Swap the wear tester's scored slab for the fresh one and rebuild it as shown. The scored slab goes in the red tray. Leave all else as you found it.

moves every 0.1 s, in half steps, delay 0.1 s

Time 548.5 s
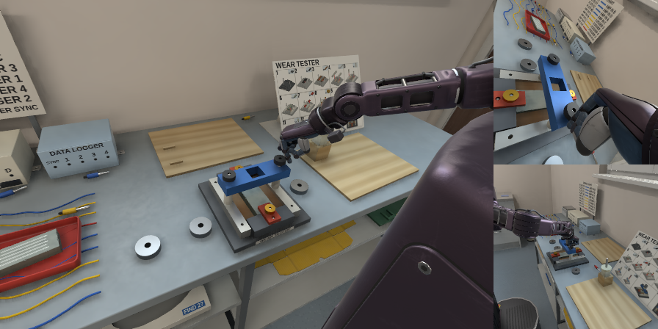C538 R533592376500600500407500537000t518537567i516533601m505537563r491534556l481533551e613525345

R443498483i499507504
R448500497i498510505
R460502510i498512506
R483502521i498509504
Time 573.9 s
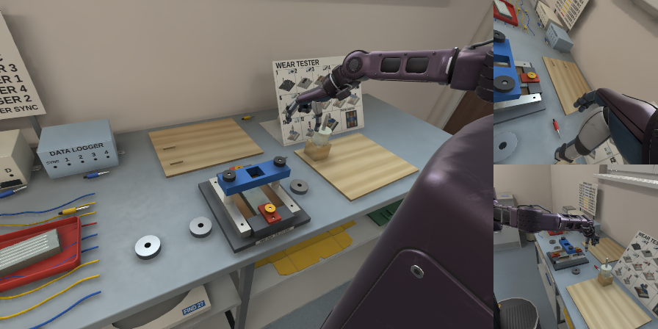C538 R548581408500600500414500551070t512498604i520581605m505580605r492534555l482533550e609522347

R580502578500540500500
R574514572502540500500
R561536559502542500500
R544550544502540498500
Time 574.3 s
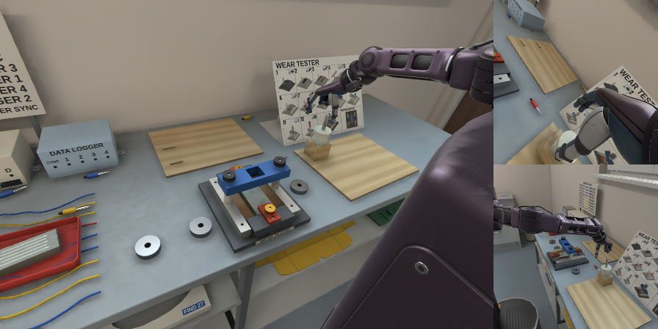C538 R564582423500600499431501572070t512498604i520581605m505580605r492534555l482533550e607524348

R525556523502534498500
R509548510502524498500
R500530500502514500500
hold
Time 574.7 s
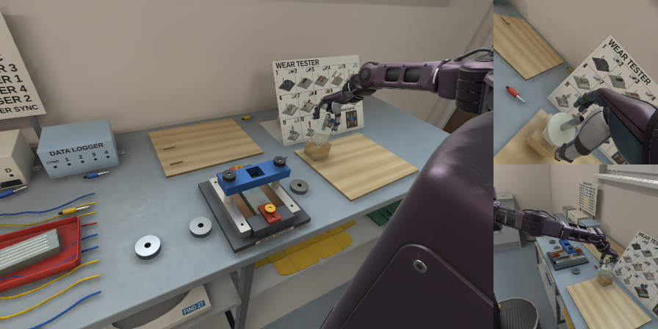C538 R570592429500600499449501586070t512498604i520581605m505580605r492534555l482533550e603528349

hold
hold
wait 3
R498496496
hold
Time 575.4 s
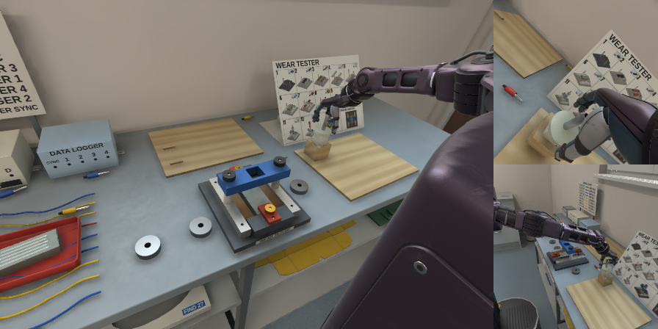C538 R570593429500600500451500587070t512498604i520581605m505580605r492534555l482533550e603529349

hold
hold
R498518492504500502500t500506500i500495500m500495500
R497534490506500504500
R499530490506500504500t500506500i500495500m500495500
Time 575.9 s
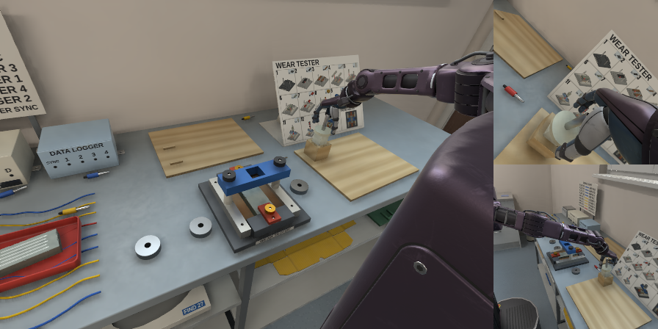C538 R570595428499600501451499587065t513501604i520578605m505578605r492534555l482533550e603529349

Rt500505500i500495500m500495500
Rt500505500i500495500m500495500
R498498496t500505500i500495500m500495500
Rt500501500i500499500m500498500
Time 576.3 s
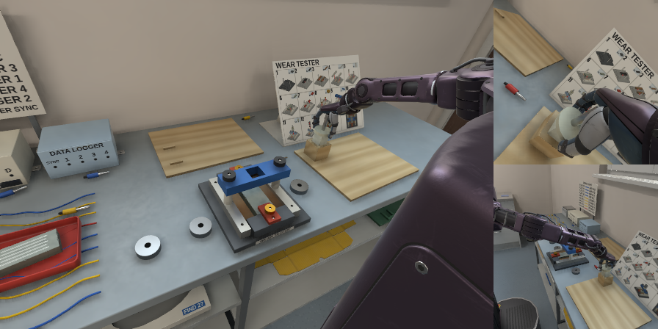C538 R570598428498600503451496587053t513507604i520572605m505572605r492534555l482533550e605531349

Rt501515499i500493500m500493499r500500499
Rt502531494i499485499m500486497r500500497l501500498
Rt504542487i499479497m500480494
Rm500480494
Rt504542486i498477495m500477493r500500498l501500498
Rt504541486r500500498
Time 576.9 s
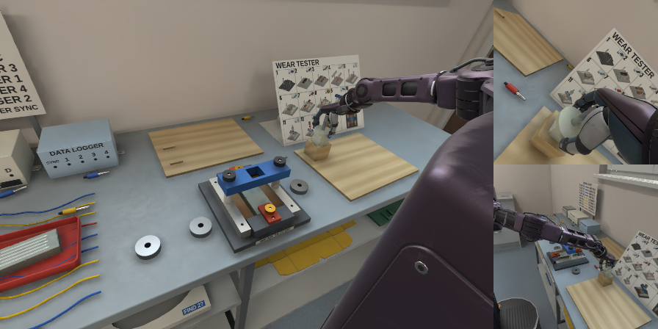C538 R570598428498600503451496587049t512510604i521571605m505571605r492534553l483533548e605531349

R498494498498500498500r500500498l500500498
R496486500496500496500
R496470500494500496500t505542485i498478496m499478494r500500498l500500498
R496450498e500472502
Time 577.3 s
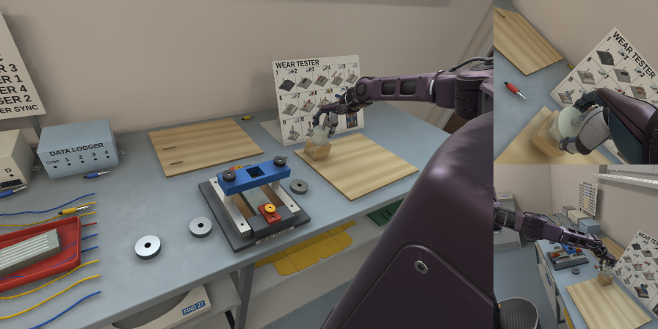C538 R570597428499600502451498587048t512509605i520570605m506570605r492534550l482533546e604530349

R498434498e508462500
R500422496m500479494r500501498l500501499e514458493
R487424483e518454491
R464432460500502500500e527454485
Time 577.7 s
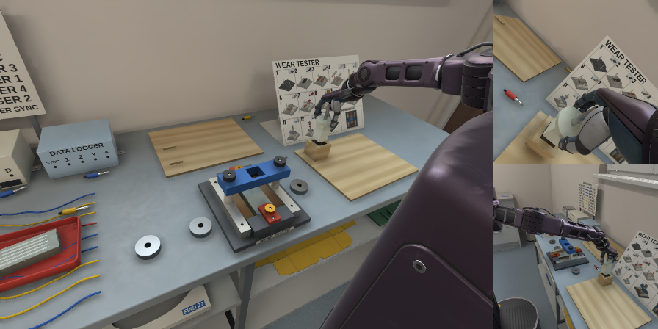C538 R570587428500600500451500587048t513509605i520570605m505570605r492534549l482533544e605524349

R442450435e531462482
R430462422e529474482
R423472416e519476487
R421476414
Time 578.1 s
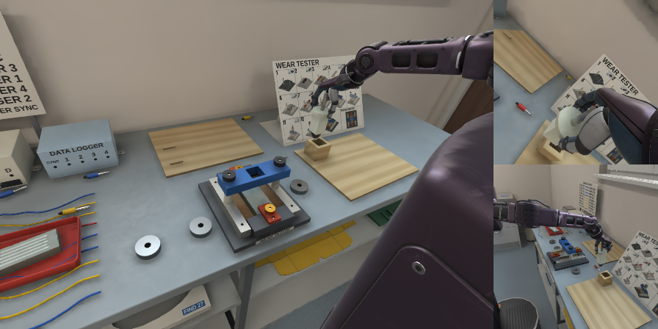C538 R561577419500600500452500587048t513509605i520570605m505570605r492534548l482534544e610516346

R419478412
R421480414
R421480416498502500500
R421478414e476474507
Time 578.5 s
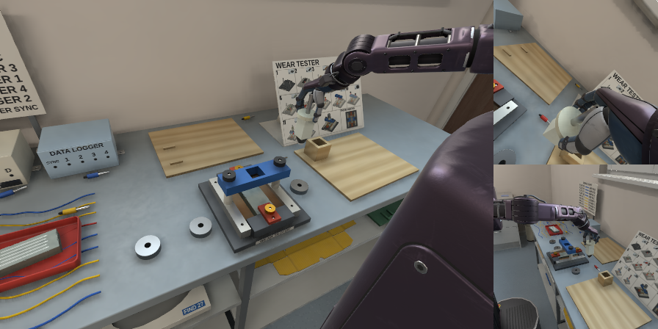C538 R546573403500600500452500588048t513509605i520570605m505570605r492534548l482534544e611513345

R421478414
R421478414
R421478414
R421480414
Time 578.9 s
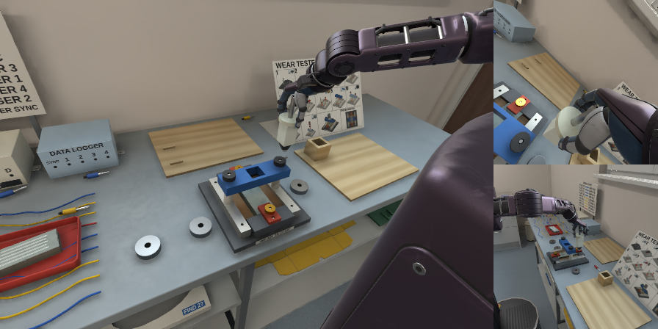C538 R531569387500600500452500588048t513509605i520570605m505570605r492534548l482534544e605508347

R423488416500502500500e437478517
R425500418e427478516
R440518435
R468538464
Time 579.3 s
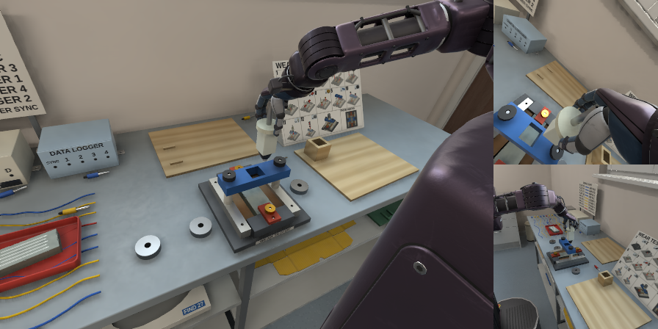C538 R516567372500600500453500588048t513509605i520570605m505570605r492534548l482534544e593504350

R489540487
R500524498
hold
hold
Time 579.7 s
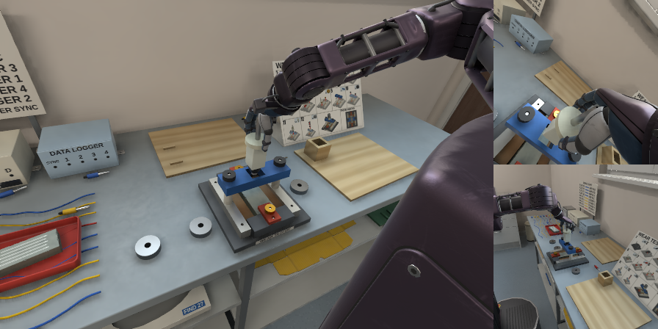C538 R512573367500600500453500588048t513509605i520570605m505570605r492534548l482534544e587507352

hold
R500500498498500502500
R502504502492500502500
R504508504488498505500
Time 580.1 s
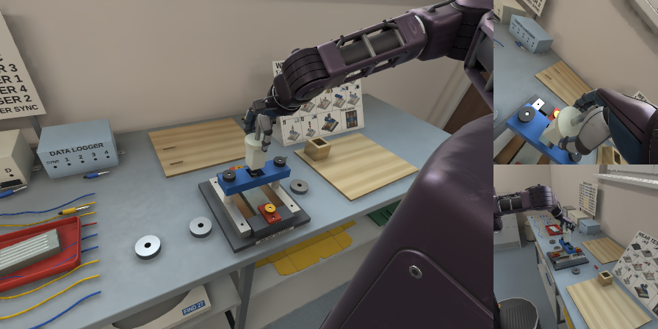C538 R512573367500600499453500588048t513509605i520570605m505570605r492534548l482534544e588507352

R504508506488498505500
R504508506488498505500
R504508504488500505500
R504508504486500505500
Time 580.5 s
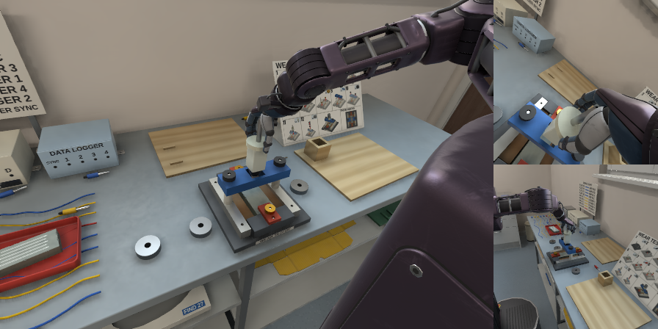C538 R513575368497600492452506588048t513509605i520570605m505570605r492534548l482534544e590509352

R502510502490500505500
R502510500
R500510498
R500506502
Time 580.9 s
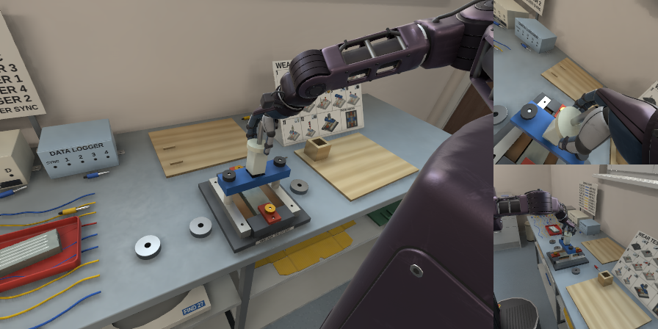C538 R514578369494599485452511587048t513509605i520570605m505570605r492534548l482534544e592511352

R500502506
R502502504
R500506500502500498500
R498510494506500498500
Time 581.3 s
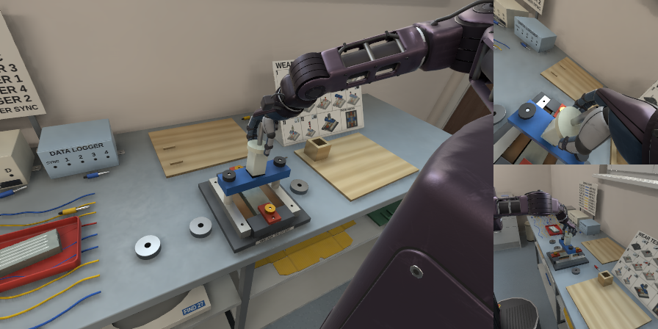C538 R514579370495599485452510587048t514509605i520570605m505570605r492534548l482534544e592512352

R495508490510500497500
R495506486514500495500
R495504484516500495500
R495506486514500495500e482498503
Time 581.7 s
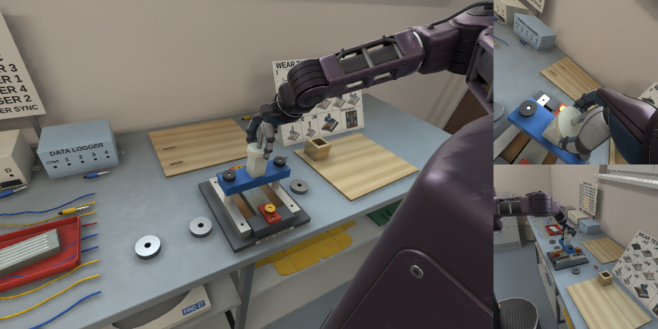C538 R514581369497599490452507587048t514509604i521570605m505570605r492534548l482534544e591513353

R495506486514500497500e484498503
R495508490
R498508494
R500510496
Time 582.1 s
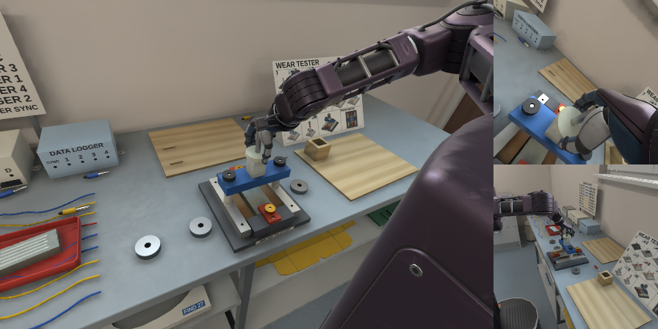C538 R513582367499600499452501588048t514509604i521570605m505570605r492534548l482534544e588513353

R500510496
R498512496
R498512498
R498510498
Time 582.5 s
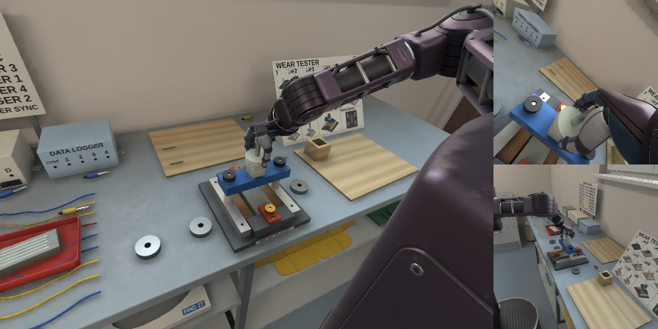C538 R513585367499600499452501588048t514509604i521570605m505570605r492534548l482534544e587514354

R500510498t502542486i497477496r500501499l500501499
R500510496
R500512496
R500510498
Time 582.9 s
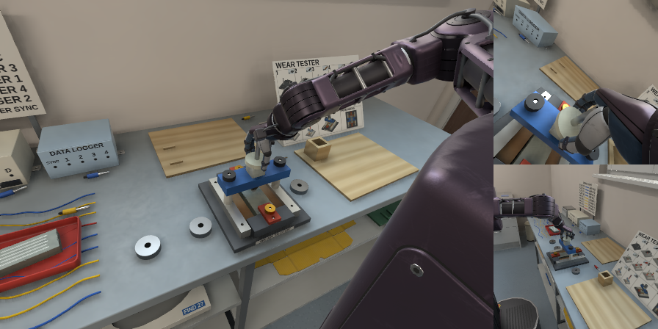C538 R513587367499600499452501588048t513509604i520570605m505570605r492535547l482535543e587516354

R500508498
hold
R498500496
hold
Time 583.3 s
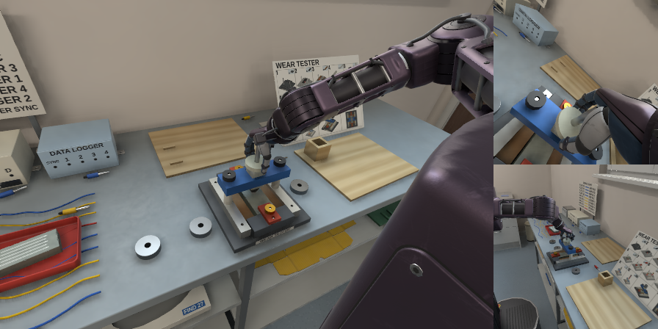C538 R513589367499600499452501588048t512509604i519570605m505570605r492535547l482535543e587517354

hold
R500498498t503537489i499480497m500482496r499501500
Rt501516498i499492500m500492499r500501500
Rt500499500i500501500m500501500r500499500
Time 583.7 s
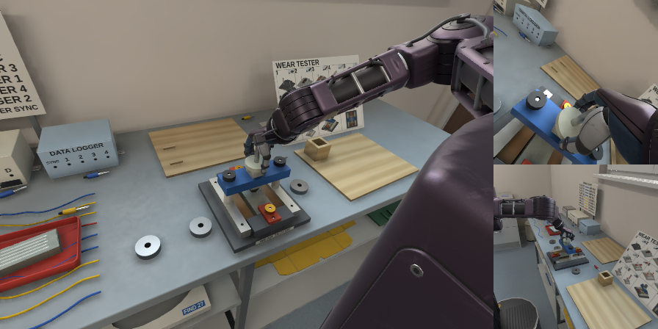C538 R513589367499600499452501588049t512509604i520570605m505570605r492535547l482535543e587517354

Rt500497500i499503500m500502500r500499500
R500496498t500496500i500504500m500504500
R500492498t500486499i500513500m500513500r500500501l500500502
R498482496t500490499i500510500m500511500r500499505l500499502
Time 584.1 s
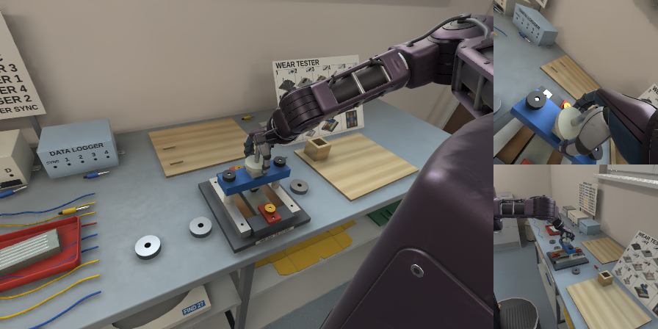C538 R513589367499600499452500588055t512506604i519574605m505573605r492535547l482535543e587517354

R496468494t500495500i500502500m500504500r500499504l501498505
R485446489502492498500t500501501m500498500l500499503e500462496
R469432480502486500500t500502501i500497500m500497500r500501503e488452495
R444454461502482500500t501502500r500500503l500500501e458466500
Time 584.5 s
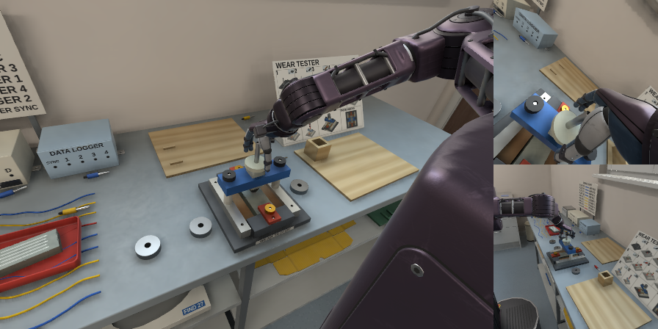C538 R512583367499600499451500587072t512497604i520580606m505581606r492534551l482533547e587514354

R421490446500482500500r500501503e428490506
R409526441500484498500t500501500r500500502l501500501e406512509
R407542441500486498500l500500501e398524505
R413548443500486500500l500500501e402534499
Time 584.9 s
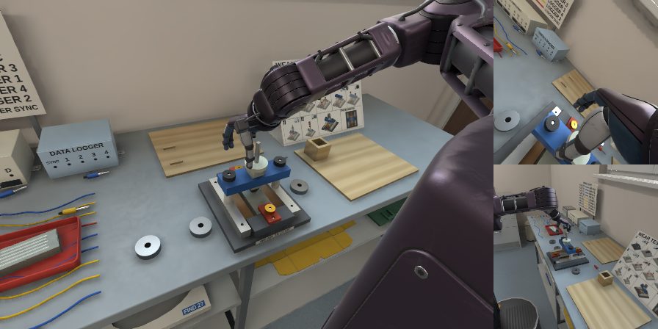C538 R499579358500600500441500581069t513499605i520579606m505580606r492535554l482533548e575510354

R415548441500486502500r500499501l500500501
R413548439500486502500l500500501
R413548441502486500500
R411548441502486500500e404542473
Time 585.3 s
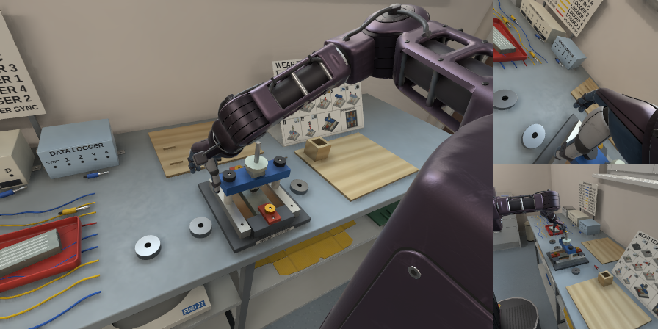C538 R482589348500600499434500575068t512499605i520579606m505580606r492534556l482533549e556517354

R413552441500486500500l501500501e410542469
R415556443500486500500
R421564446500486500500
R433576454502486502500
